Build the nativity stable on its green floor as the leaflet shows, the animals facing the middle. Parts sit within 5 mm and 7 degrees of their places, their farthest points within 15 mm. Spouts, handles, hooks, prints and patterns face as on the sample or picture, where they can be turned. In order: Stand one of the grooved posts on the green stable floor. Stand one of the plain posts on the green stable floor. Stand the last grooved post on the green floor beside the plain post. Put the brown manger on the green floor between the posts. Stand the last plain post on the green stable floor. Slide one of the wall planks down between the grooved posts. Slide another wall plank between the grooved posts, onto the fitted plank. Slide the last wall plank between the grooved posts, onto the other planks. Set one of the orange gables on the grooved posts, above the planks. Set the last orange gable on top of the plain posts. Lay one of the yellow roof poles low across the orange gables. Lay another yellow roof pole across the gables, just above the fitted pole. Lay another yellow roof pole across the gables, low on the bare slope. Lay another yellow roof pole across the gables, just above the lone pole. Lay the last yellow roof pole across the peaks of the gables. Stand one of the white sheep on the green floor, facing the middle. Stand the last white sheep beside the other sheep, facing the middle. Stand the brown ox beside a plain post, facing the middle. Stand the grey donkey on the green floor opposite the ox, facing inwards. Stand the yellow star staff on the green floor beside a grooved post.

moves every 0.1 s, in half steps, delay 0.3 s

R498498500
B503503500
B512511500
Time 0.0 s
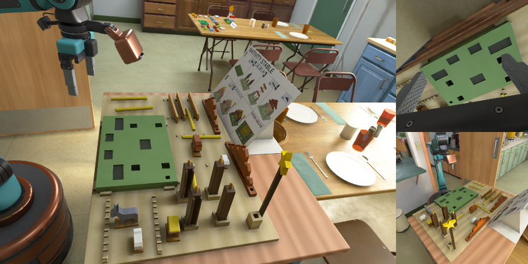C537 R432592414500600500505500600110

B524523500
B535533501
B542539501
B544541501
B541538500
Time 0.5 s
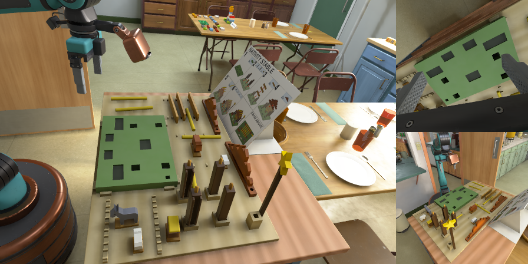C537 R443592423500600500505500600110

B533532500
B523522501
B511511501
hold
hold
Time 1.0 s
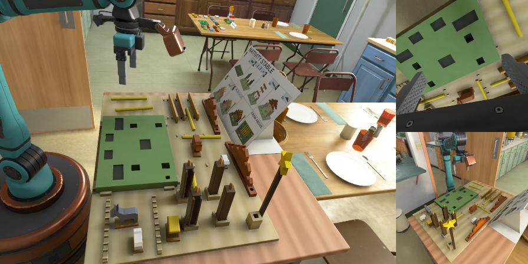C537 R460592438500600500505500600110

hold
hold
hold
hold
hold
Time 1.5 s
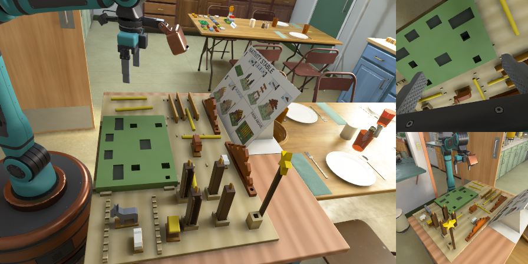C537 R460592439500600500504500600110

R505500491500506500460
R515504480500512500460
R534510455500524500460
R551514430500538500460
R571518403500552500500
R584520381500564500500
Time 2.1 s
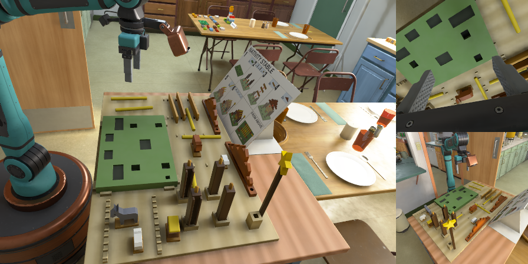C537 R463593435500600500511500599058

R595518368500570500500
R598518361498574500500
R598516359498576500500
R598518359498578500500
R598518359498578500500
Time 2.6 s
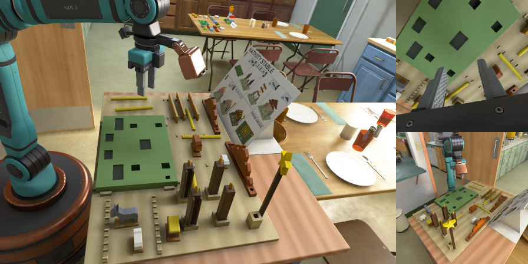C537 R480597413500600501551499586045

R600522359498578500500
R596526363498576500500
R591530372498574500500
R578536392498564498500
R563538413498552498500
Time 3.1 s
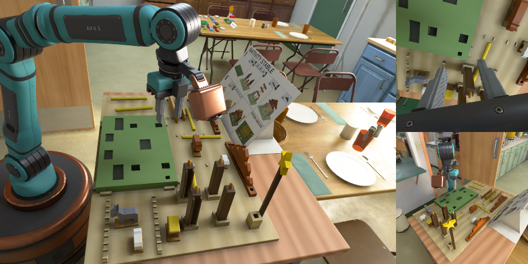C537 R497600388500600501584500554045

R543538444500536498500
R524532466500522500500
R510522486
hold
hold
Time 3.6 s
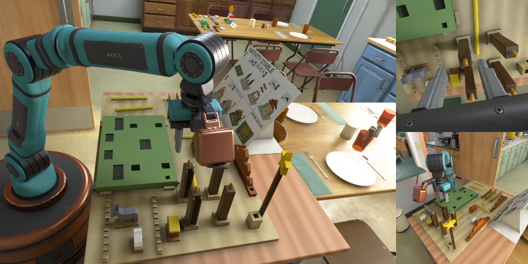C537 R509608372500600501597500523045

hold
hold
hold
hold
R497494505
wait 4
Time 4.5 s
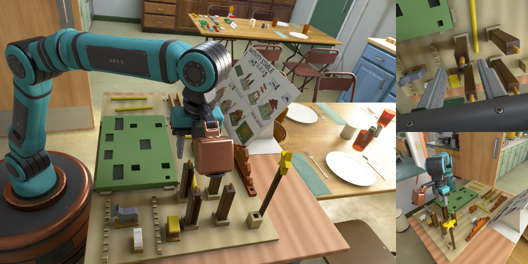C537 R509609371500600500598500522045

R498506502
R498520502
R498544502498500498500
R500566502
R498580502
R498580502
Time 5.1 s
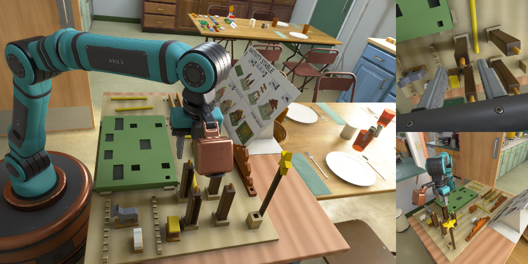C537 R509611371500600500598500522045

R498566502500498500500
R498546502
R498526502
hold
hold
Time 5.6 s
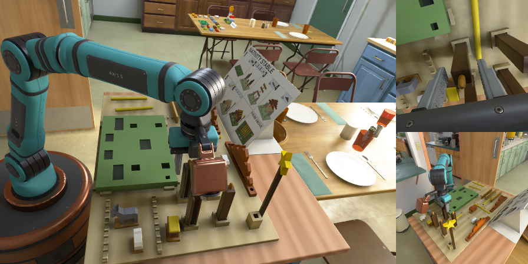C537 R509626371500600500597500523045

hold
hold
R498496502500500500460
R498496502500500500460
R498496502500500500463
hold
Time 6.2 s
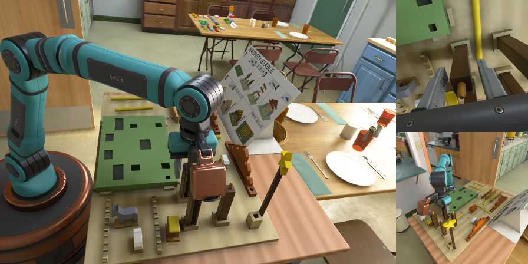C537 R509627371500600500597500523037

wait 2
R498484500
R498468502
R496446503
R495428509
R488418528
R477416556
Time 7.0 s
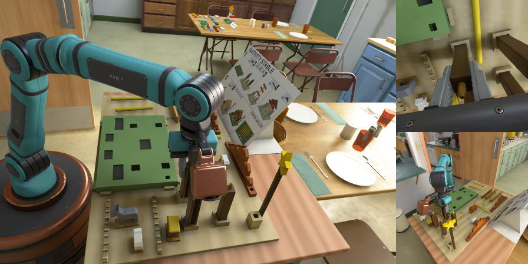C537 R509624371500600500597500523024

R463422596
R451432630
R441446656500502500500
R437460670
R434474677
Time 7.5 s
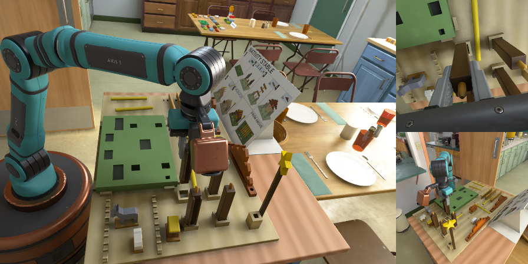C537 R506611380500600500597500523024

R432486679
R432498679
R432510677
R435524671
R439538658
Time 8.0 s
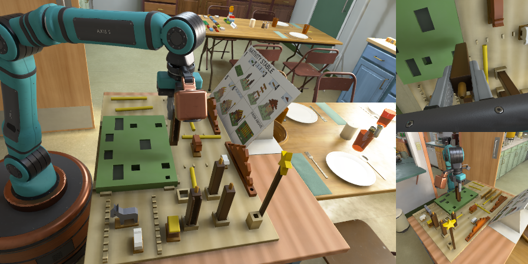C537 R494605415500600499598500522024

R449550630
R463556598
R476554560
R488544532
R494530513
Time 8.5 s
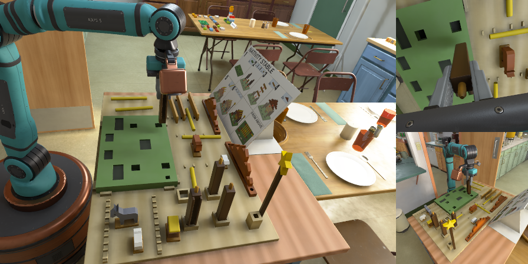C537 R484612443500600499598500522024

hold
hold
hold
hold
hold
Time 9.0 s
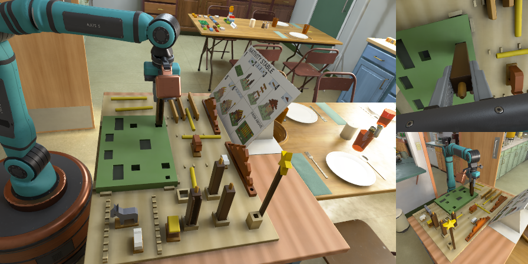C537 R482618447500600500598500522024

hold
R498498498
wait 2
R497500496500502500500
R497502494
R497508494
R497514496
R496526499
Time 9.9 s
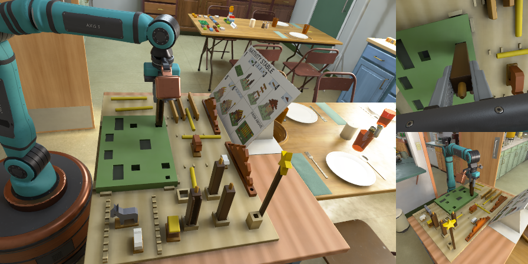C537 R482619446500600500598500521024

R496536501
R498538500
R498538500
R500534500
R498530498
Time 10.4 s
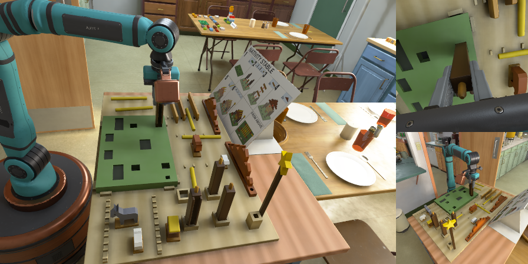C537 R482622446501600500598499521024

R498522498
R498516498
R498508500
R498498500
R498496500
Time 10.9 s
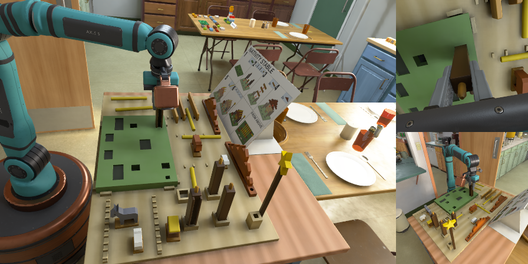C537 R482626446501600500598499521024

hold
hold
hold
R498496498500500500520
hold
hold
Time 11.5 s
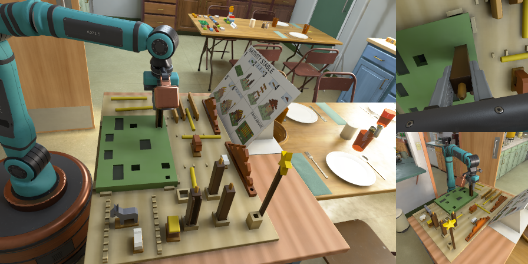C537 R482626446500600500598500521024

R498496500
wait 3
R498486500
R498468500
R498436500
R498410500
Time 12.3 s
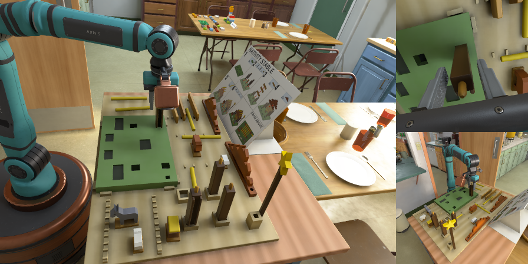C537 R482626446500600500598500521044

R500394498
R505394491
R518406469
R535422445
R558442409
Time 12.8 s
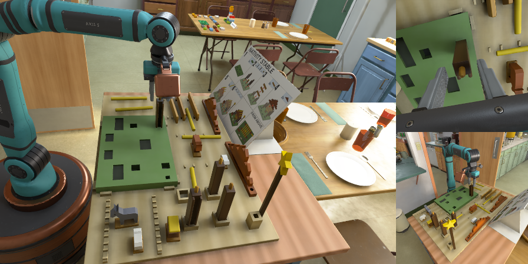C537 R482612445500600500598500521044

R578458380500498500500
R592476360
R600488349
R604498346500498500500
R606506344
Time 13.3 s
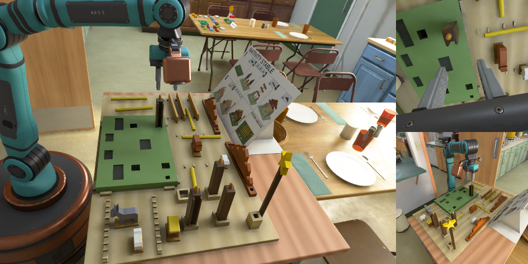C537 R493599429500600500598500522044

R606512344
R604518346500498498500
R600524351
R596532359
R582538378498498500500
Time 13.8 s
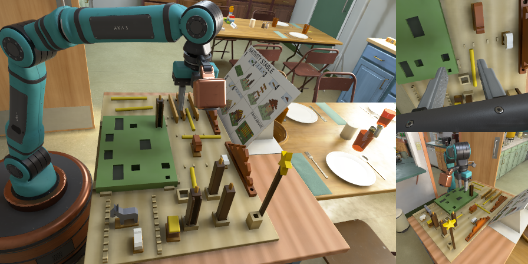C537 R511600403500600500597500523044

R567544400
R543542433
R525534462
R510522482
hold
